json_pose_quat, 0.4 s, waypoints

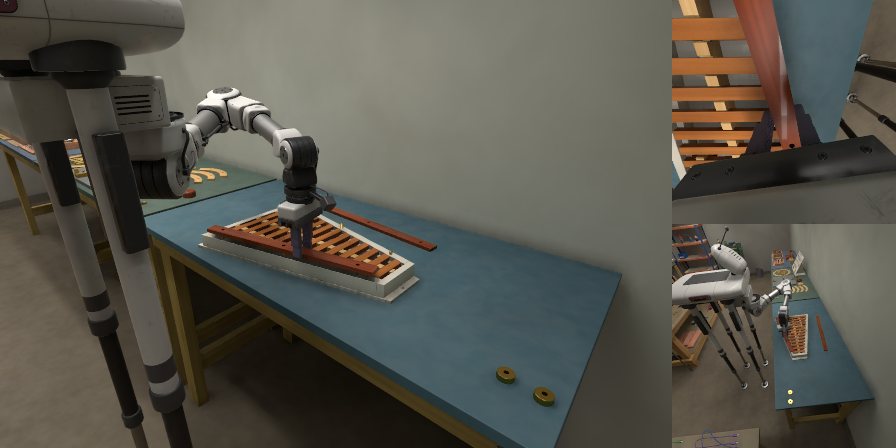R 471 -157 71, 0 1 -100, -98 -22 0, 30. Base. Camera -69 -745 468, 69 61 -39, 67 -75 -1
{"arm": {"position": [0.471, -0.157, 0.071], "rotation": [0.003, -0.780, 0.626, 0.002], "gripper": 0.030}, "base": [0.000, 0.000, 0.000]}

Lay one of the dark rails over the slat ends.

{"arm": {"position": [0.471, -0.158, 0.056], "rotation": [0.004, -0.780, 0.626, -0.002], "gripper": 0.000}}
